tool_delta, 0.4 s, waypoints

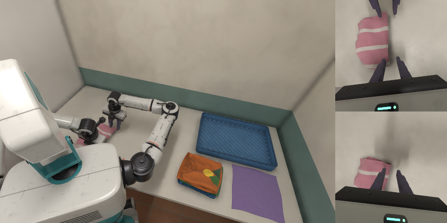R -282 824 701, -16 98 8, 94 18 -29, 40. L -343 820 542, -12 96 24, 94 19 -30, 39. Base. Camera 887, 5 69 72, 100 -7 0

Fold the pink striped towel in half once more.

R498433461488504498504 L498427436487497496505 B500500500
